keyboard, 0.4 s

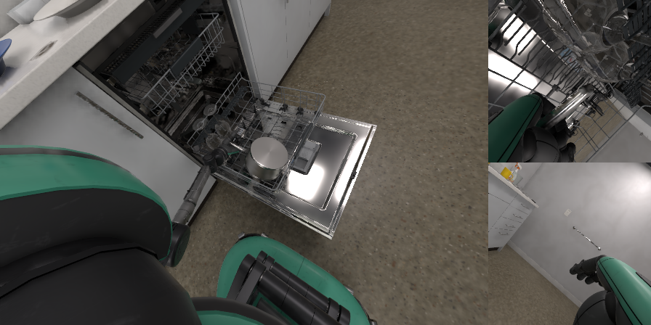R 475 149 186, 21 81 55, 25 -59 77, 96, tips 15 -12 123, 22 106 124, 3 106 126, -13 106 122, -28 104 102. L -208 602 479, 55 -18 81, 7 -96 -26, 0, tips 8 -40 122, 21 -34 80, 6 -41 90, -10 -39 92, -23 -38 83. Base. Head 35 40. Camera 992, -25 87 44, 96 27 0

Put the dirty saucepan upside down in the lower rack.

L> a2 f10 s4 k7 q1 j5 thumb 0 1 0 index -1 1 2 middle 0 -1 1 ring 0 -1 6 little 1 -1 6
